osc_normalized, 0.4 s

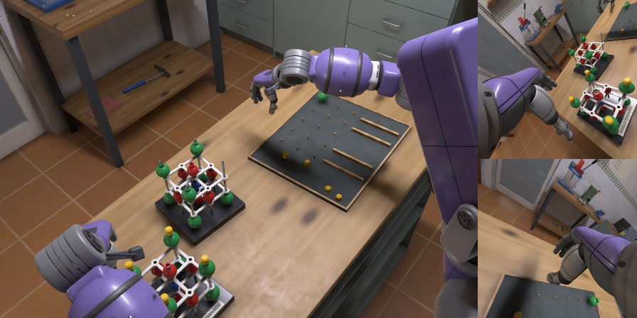R 569 -512 159, 4 -6 -100, 83 -55 7, 46, tips 15 16 124, 24 78 126, 6 78 125, -10 40 66. L 645 132 277, 0 0 -100, -62 79 0, 96, tips 15 12 123, 21 -106 124, 4 -106 125, -13 -107 122. Base. Camera 246 419 978, 28 -63 -73, -93 -35 -6

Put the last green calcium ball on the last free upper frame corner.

[-0.215, -0.421, -0.118, -0.009, -0.040, -0.182, 0.03, 0.000, 0.000, 0.000, 0.000, 0.000, 0.000, 0.000, 0.000, 0.000, 0.000, 0.000, 0.000, 0.000, 0.000, 0.000, 0.000, 0.000, 0.000, -1.00, 0.000, 0.000, 0.000, 0.000, 0.000, 0.000, 0.000, 0.000, 0.000, 0.000, 0.000, 0.000, 0.000, 0.000, 0.000]
